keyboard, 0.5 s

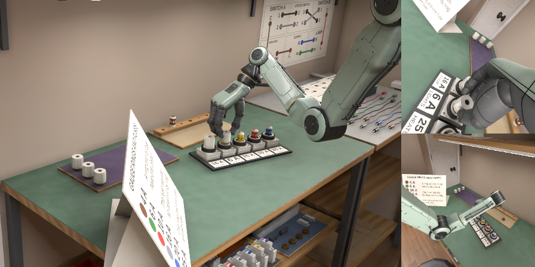R 135 634 1569, 0 100 0, -87 0 -49, 28, tips 19 31 149, 31 79 150, 8 79 150, -13 48 80. Base. Camera 723, 3 38 92, 100 -8 0

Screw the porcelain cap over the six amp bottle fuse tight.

> e18 x17 thumb 2 16 -4 index -1 -4 -2 middle 0 -5 -3 ring 0 0 -4
